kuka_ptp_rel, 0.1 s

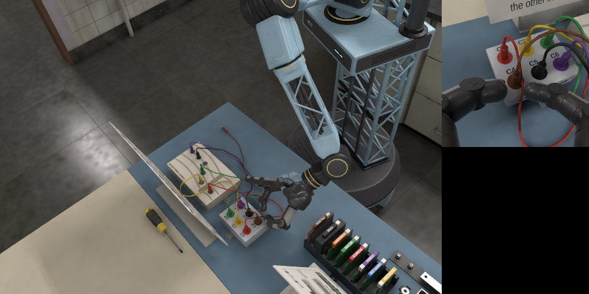R joints -28 64 38 106 63 -73 56, 618 504 75, 79 -7 -61, -10 -100 -1, 17, tips 0 -21 158, 30 123 159, 0 19 160, -30 125 157. Torso joints 577. Base. Camera 817 1086 1157, -12 -63 -77, -93 34 -13

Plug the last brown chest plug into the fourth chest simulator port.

PTP_REL {A1 -0.42, A2 -0.87, A3 0.74, A4 -0.44, A5 1.40, A6 -0.22, A7 -1.13}
